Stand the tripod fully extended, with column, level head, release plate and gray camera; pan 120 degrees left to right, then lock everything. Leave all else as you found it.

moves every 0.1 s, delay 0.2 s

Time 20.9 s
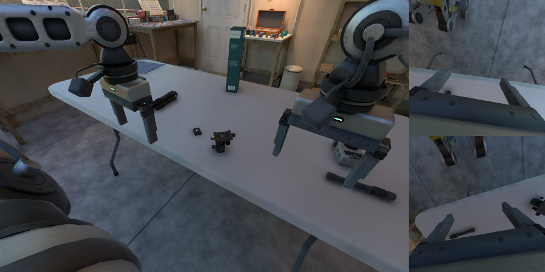C537 R547561307500600500422500562110e592516251 L458564339500600500421500562110e396508301

hold
R501500501 L505499510504501496500
R501500502501500499500 L512498526510503490500
R502500503502500498500 L520500542513505487500
R503499503502500498500 L525503553514505486466
R504499504502500498500 L528508559514504487500
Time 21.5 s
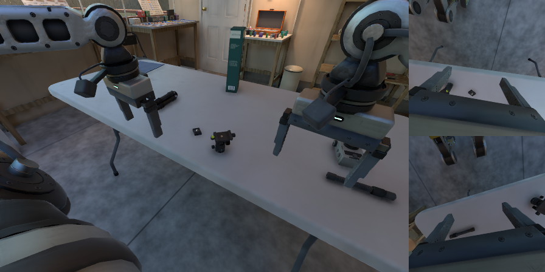C537 R547561307501600501422500562110e592516251 L462564346509599509423501564110e396510301

R504499505502500498500 L528513559514504488500
R503500505502500498500 L527518558513503489500
R503501504502500499500 L527521556512503490500
R503501503502500499500 L527526553511502491500
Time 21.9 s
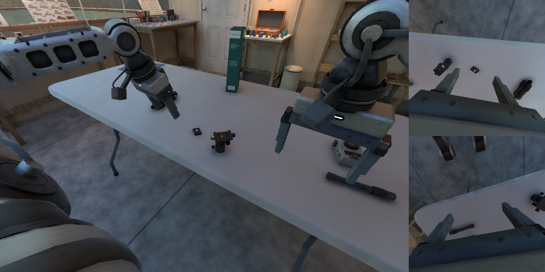C537 R549561309504600504422501562110e592515251 L473568370529592527428502570076e399524312

R503500503502500499500 L526529549510502492500
R502500503502500499500 L522529539507501495500
R501500502502500499500 L517526527504501497500
R501500501501500499500 L510518515
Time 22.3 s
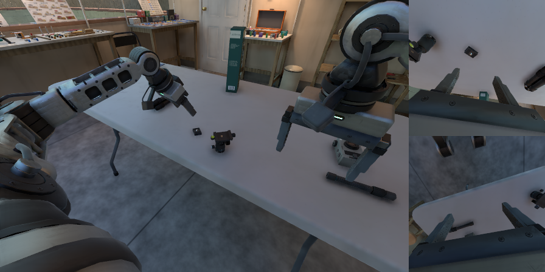C537 R550561311505600507422500562110e592515251 L484579392541583538431501572076e410549322

R500500500 L504508506
L501501501501499500500
hold
hold
